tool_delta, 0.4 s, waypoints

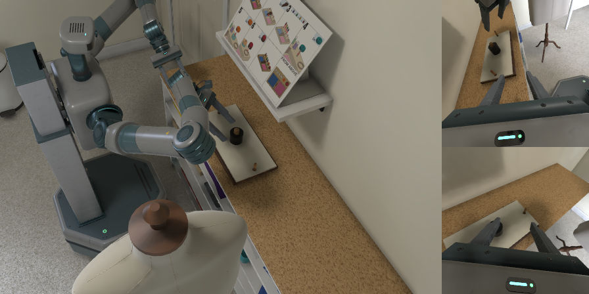R 61 1190 1004, 68 70 -24, -33 0 -95, 85. L -130 1218 1251, 45 63 -63, -88 20 -42, 60. Base. Camera 1357, 2 79 61, 100 -3 0

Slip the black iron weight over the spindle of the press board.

done
